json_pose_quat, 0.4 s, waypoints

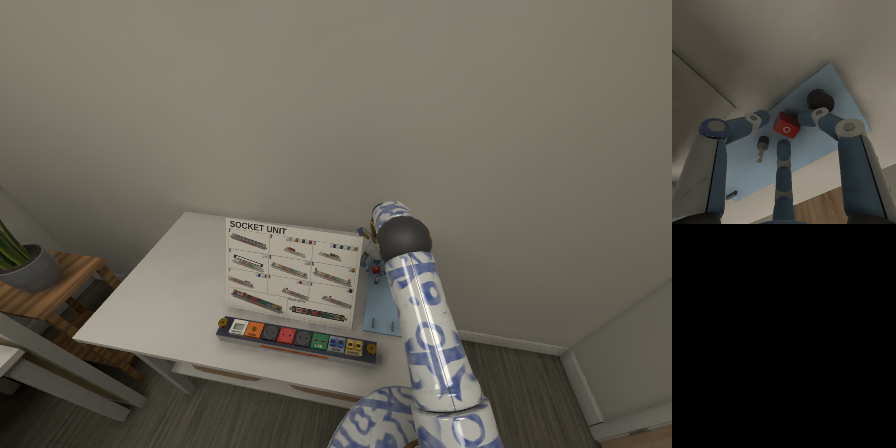R 634 122 34, 0 0 -100, 33 -95 0, 38, tips 0 -27 147, 24 13 146, -24 13 146. Base. Camera 22 165 811, 72 12 -69, 16 -99 0
{"arm": {"position": [0.634, 0.122, 0.034], "rotation": [0.001, 0.986, 0.165, -0.001], "gripper": 0.038, "thumb": [0.000, -0.027, 0.147], "index": [0.024, 0.013, 0.146], "middle": [-0.024, 0.013, 0.146]}, "base": [0.000, 0.000, 0.000]}

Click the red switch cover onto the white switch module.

{"arm": {"rotation": [0.005, 0.987, 0.161, -0.005], "gripper": 0.029, "thumb": [0.000, -0.022, 0.147], "index": [0.020, 0.011, 0.146], "middle": [-0.020, 0.011, 0.146]}, "base": [0.000, 0.000, 0.001]}
